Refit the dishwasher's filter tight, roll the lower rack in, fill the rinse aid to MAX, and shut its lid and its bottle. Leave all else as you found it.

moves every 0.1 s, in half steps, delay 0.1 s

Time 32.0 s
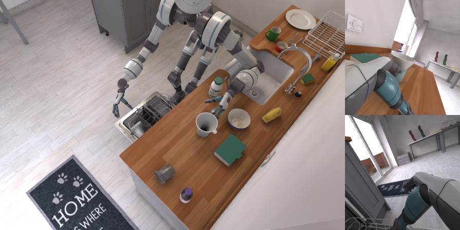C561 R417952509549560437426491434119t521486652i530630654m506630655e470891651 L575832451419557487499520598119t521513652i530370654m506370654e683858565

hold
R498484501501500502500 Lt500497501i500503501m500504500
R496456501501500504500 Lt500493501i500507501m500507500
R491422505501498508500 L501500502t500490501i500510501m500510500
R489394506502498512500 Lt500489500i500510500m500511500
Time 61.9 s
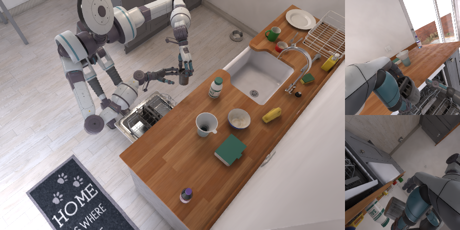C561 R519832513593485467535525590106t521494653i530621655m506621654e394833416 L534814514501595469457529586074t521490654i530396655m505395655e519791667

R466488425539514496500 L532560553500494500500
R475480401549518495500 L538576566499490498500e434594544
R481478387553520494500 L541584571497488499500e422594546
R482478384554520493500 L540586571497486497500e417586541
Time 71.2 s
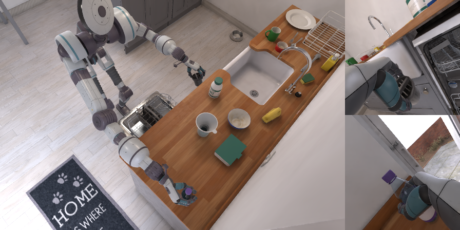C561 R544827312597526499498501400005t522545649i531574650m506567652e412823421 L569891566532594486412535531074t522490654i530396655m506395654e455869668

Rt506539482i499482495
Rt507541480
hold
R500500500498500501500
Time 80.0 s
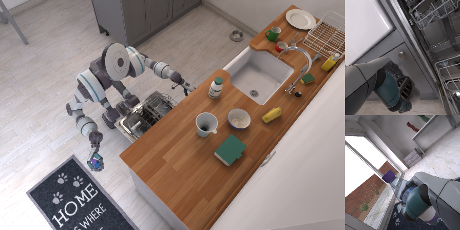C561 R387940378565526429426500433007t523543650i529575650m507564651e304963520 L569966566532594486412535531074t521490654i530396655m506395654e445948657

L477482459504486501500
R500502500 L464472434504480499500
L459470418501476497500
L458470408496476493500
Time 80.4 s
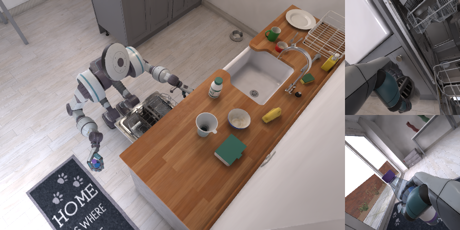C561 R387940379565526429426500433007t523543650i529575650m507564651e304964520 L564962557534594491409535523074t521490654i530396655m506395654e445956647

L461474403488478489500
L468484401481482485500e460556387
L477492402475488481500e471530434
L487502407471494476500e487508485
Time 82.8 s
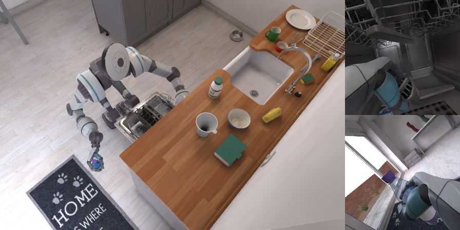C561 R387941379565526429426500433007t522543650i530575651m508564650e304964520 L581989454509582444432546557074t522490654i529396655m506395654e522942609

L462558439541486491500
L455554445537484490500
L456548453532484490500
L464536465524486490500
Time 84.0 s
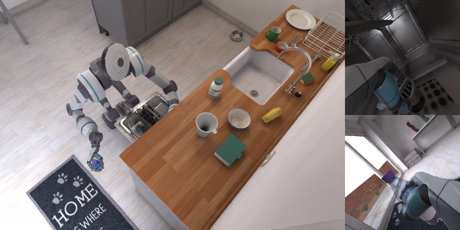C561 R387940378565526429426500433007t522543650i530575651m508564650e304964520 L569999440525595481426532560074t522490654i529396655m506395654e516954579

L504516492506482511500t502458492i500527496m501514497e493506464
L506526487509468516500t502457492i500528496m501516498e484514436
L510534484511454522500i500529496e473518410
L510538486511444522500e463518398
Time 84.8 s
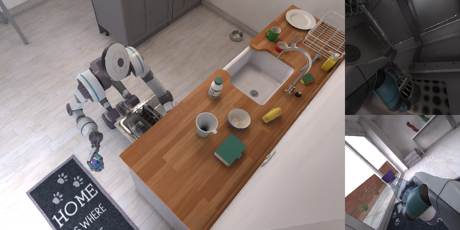C561 R387940379565526429426500433007t522543650i530575651m508564650e304964520 L572999437508600497401508508073t520489654i530396655m506395655e507959553

L507526496502438508500e471486402
L504528499500438506500e474480405
L504528499500436506500e479472406
L504528501500438506500
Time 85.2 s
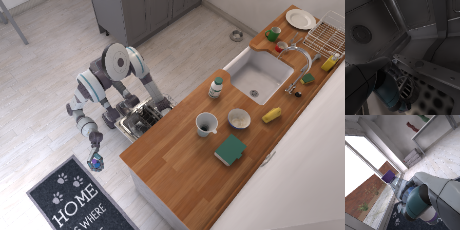C561 R387940378565526429426500433007t522543650i530575651m508564650e304964520 L574999436503600500407503465073t520489654i530396655m506395655e501957534

L504530499500442506500t505458492m501516497
L500530500501456504500
L498526501
L498522501500494500500
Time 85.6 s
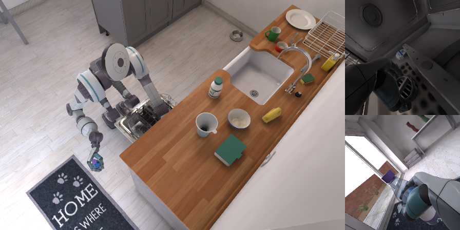C561 R387941378565526429426500433007t522543650i530575651m508564650e304964520 L575999436499600500425499434073t522489654i530396655m506395655e498949516

L500518500500498500500
L500510500
hold
hold
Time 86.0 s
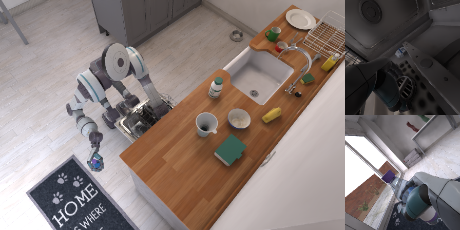C561 R387941378565526429426500433007t522543650i530575651m508564650e304964520 L575999436499600500426500433073t522489654i530396655m506395655e498947514

L498504501
L498506501
hold
Rt510544478m499489495
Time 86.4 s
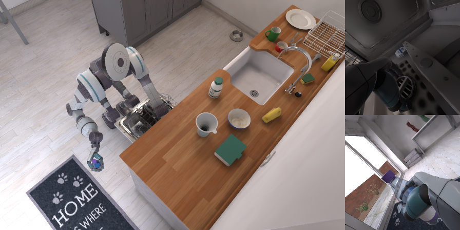C561 R387940379565526429426500433007t522543650i530575651m508564650e304964520 L575999437499600500426500433073t523489654i530396655m506395655e498947513

hold
hold
Rt509544477i500481494m500492496 L500504500
L500506500
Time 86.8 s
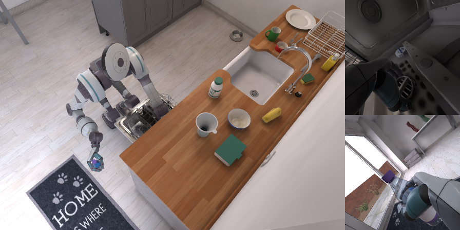C561 R387940379565526429426500433007t523542650i529576651m506564650e304964520 L575999437499600500426500433073t523489654i530396655m506395655e498947513

hold
hold
L504502501
L511500501
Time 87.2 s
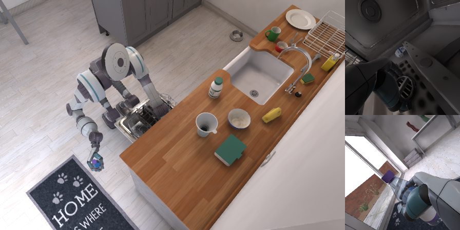C561 R387940379565526429426500433006t523543650i530575650m506564650e304964520 L575999437500600500426500433073t523489654i530396655m506395655e498947513

L510500499
L504500499
L501502496
L503502497
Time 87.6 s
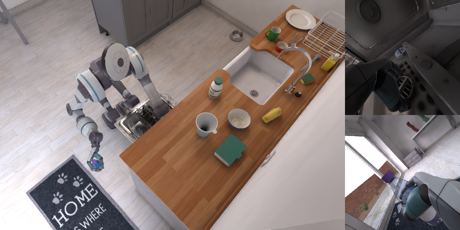C561 R387940379565526429426500432006t523543650i530575650m506564650e304964520 L576999437499600500426499433073t522488653i530395655m506395655e499946512

L504502501
L503502503
Rt509544478i500483495m500493497 L501502504
L499502504
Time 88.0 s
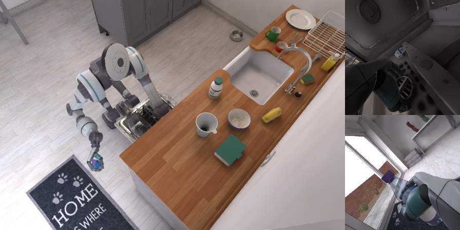C561 R387940379565526429426500433006t523543650i530575650m506564650e304964520 L576999437499600500426499433073t521489653i530396655m506395655e499946513

L496502501500504500500
L496502499500510500500
L497504499500524500500
L501504497500538500500
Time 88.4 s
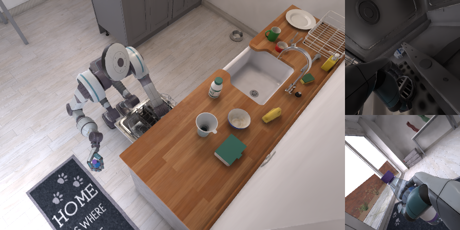C561 R387940379565526429426500432006t522543650i531575650m506564651e304964520 L576999437499600500423499436073t523488654i530395655m506395655e498947514

L501506497499556498500t501457491m500515497
L501506497499572498500e516542596
L500504500500580500500
L500504500498584501500
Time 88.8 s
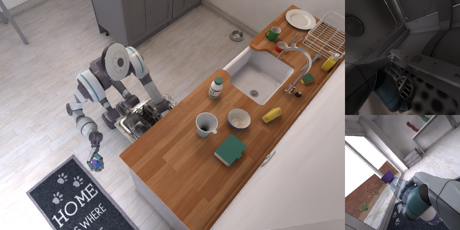C561 R387940379565526429426500432006t522543650i531575650m506564651e304964520 L576999436500600501404500473073t521489653i530396655m505395655e500955528

L500504500497584499500
L497504499497584499500e543500595
L497504499498584501500
L498504501496582501500
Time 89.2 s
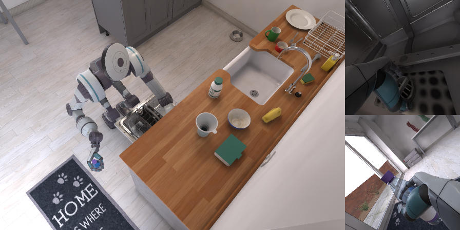C561 R387940379565526429426500432006t522543650i531575650m506564651e304964520 L576999436500600502405499531073t522489653i529396655m505396655e507958547

L497504499496578501500t501457492
L497504497498574501500
L495504497498568501500t493458492e554460531
L492504496496562501500t489458491m503512497
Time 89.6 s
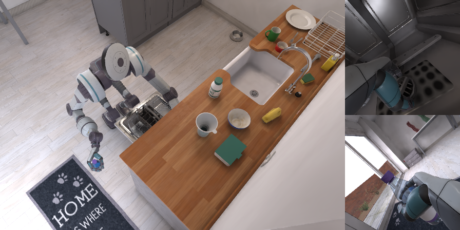C561 R387940379565526429426500432006t522543650i531575650m506564651e304964520 L576999437500600502431499573072t532489653i527395655m503398655e517953559

L490504495496558501500t484458491
L489504493498554501500t479459491i504532495
L489506491499542503500t476460491i505534495m506510497
L488506489t472461491m507510496
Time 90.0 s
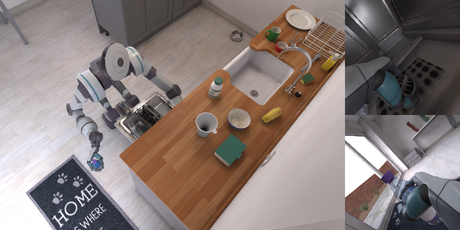C561 R387940379565526429426500432006t522543650i531575650m506564651e304964520 L577999438501600500452500588068t540485653i525392655m500400656e524947562

Lt486462493i504532496m506510496
hold
L486506488499522504500t487456490i504536494m505512495
L486506488499530504500t488452488i504539493m505514495
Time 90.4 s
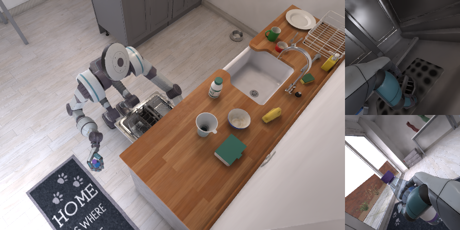C561 R387940379565526429426500432006t522543650i531575650m506564651e304964520 L577999438501600500454501589068t540485653i525392655m501400656e525946562

L486506488501538502500i504540493
L486506488501534504500t486452488
Lt484452488
L483506486t483453488m506513494
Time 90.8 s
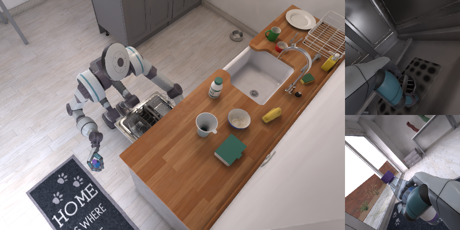C561 R387940379565526429426500432006t522543650i531575650m506564651e304964520 L577999438502600500463501593065t546483652i524392655m500402656e527944563

hold
L483506485500518506500t494464493i504531497m503510496
L483504485500510506500t495488500i502510500m502503499
L483502485502500506500t500501500i500499500m500499500
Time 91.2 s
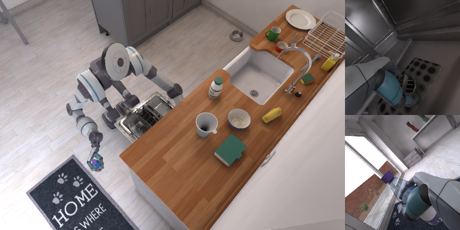C561 R387940379565526429426500432006t522543650i531575650m506564651e304964520 L577999438502600500463501593065t547483652i523392655m500402656e527944563

L483502486501500504500
L482502491501504504500t502499499i500499500m501498499
L486502494t502499499i500499500m502498499
L486500494502504506500t502502499i500498500m502497499
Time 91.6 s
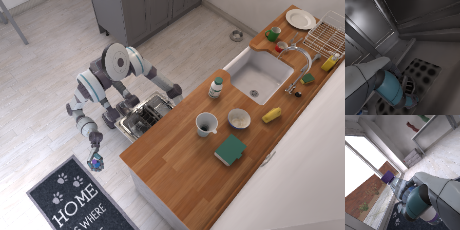C561 R387940379565526429426500433006t522543650i531575650m506564651e304964520 L576999438502600500459501591070t546485652i523389654m497400656e526945563

L487492494501502504500t493507501i503493500m504493499
L487484494501500504500t485511502i504488500m505488498
L491472497499492503500t483508502i507488500m509489498e506496511
L497466505497482499500t485504500i504496500m507494498
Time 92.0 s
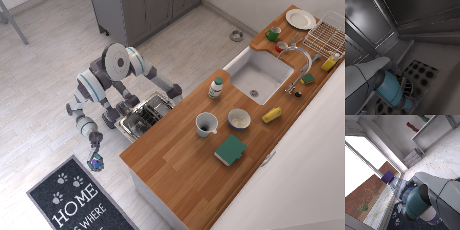C561 R387940378565526429426500433006t522543650i531575650m506564651e304964520 L574999437500600500458500591089t536493653i526379655m501389655e526945563

L492462509492470494500t490500500i503502500m504501500
L487458512487466492500t493499499i501504500m500503500
L491452511487478485500i500503500m499503501
L498442507487494479500t498500500i500503500
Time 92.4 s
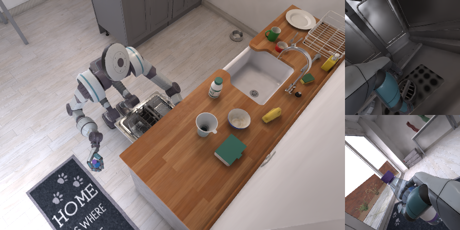C561 R387940378565526429426500432006t522543650i531575650m506564651e304964520 L573999439505600493440508580090t523494653i530379655m506388654e523949570

L500428506488502468500m500501500
L500414513487506460500i500502500
L496406514486508456500i500502500
L495404518488508456500i500503500e482508554
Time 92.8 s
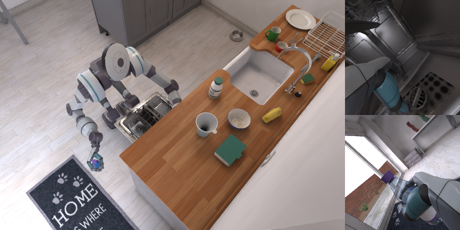C561 R387940379565526429426500432006t522543650i531575650m506564651e304964520 L574999440527595484446529579089t522495653i530382655m506390654e519952580

L487410525490506455500i500503500e480508555
L481410531492508454500i500503500
L470422545494510454500i500503500
L466428559494514454500i500503500
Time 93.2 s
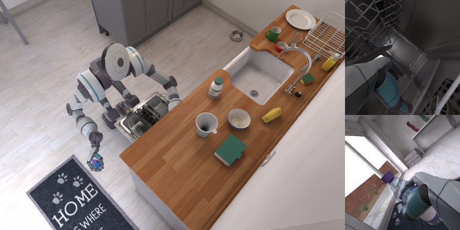C561 R387941379565526429426500432006t522543650i531575650m506564651e304964520 L572986445554581475463549579087t522495653i530386655m506389654e515954591

L457444575493518458500i500503500
L454454586491522465500e465484620
L450468594489522478500e458478625
L449474596486518490500e447478618
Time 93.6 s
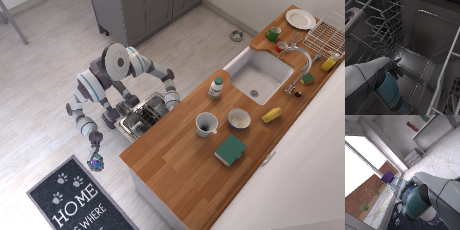C561 R387940379565526429426500432006t522543650i531575650m506564651e304964520 L564974461569562462488560579085t522495653i530389655m506389654e509953612

L447480597486510502500
L444484595488504510500
L442484596489498518500
Rt511544477m501492496 L442484594490494526500e436468590
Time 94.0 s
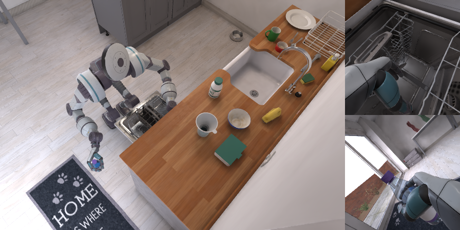C561 R387940379565526429426500432006t522543650i531575650m506564651e304963520 L552969480564561452491567574085t522495653i530389655m506389654e498948635

L441486592489488531500e441462586
L441486592490484535500e442458581
L441486590491482538500e439456578
Rt509544478m500491496 L443486585491482538500e443452571
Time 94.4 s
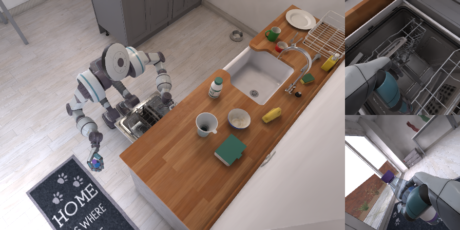C561 R387941379565526429426500432006t523543649i531575651m507564651e304964520 L539966499552571452469568567085t522495653i530389655m506389654e486940653

L453490571494484533500e451458558
L466494553495488525500e465466541
L482496529498492513500e479482521
Le494494506
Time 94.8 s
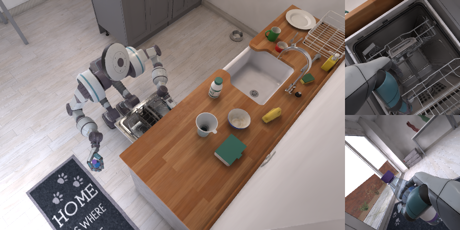C561 R387940379565526429426500432006t523543650i531575651m506564651e304964520 L530964512541578453449562560085t522495653i530389655m506389654e476931666

hold
L500502500
hold
hold
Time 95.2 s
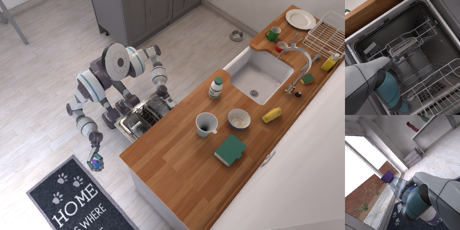C561 R387940379565526429426500432006t523543650i531575651m506564651e304964520 L530964512541579454448562559085t522495653i530389655m506389654e475930666

B498501500
B491503501
B482506502
B472510503
